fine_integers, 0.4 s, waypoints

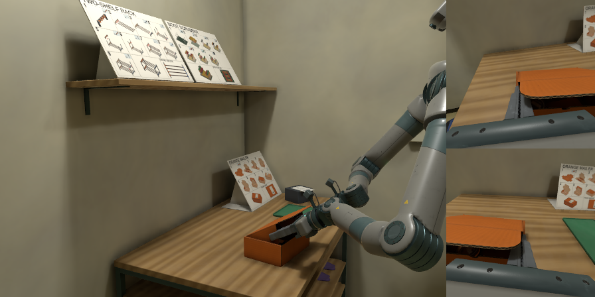R 562 -21 925, 85 -15 -50, -20 -98 -5, 2. L 597 191 925, 85 -15 -50, -13 -99 6, 2. Base. Camera 188 1375 1412, 45 -88 -13, -89 -45 -2
56215,-2110,92460,26596,-3012,15333,194,59722,19065,92539,26184,-1313,15040,196,0,0,0

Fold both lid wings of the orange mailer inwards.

56026,-2123,92167,26530,-2802,15489,44,59602,19096,92331,26154,-1434,15226,8,-3,-1,1
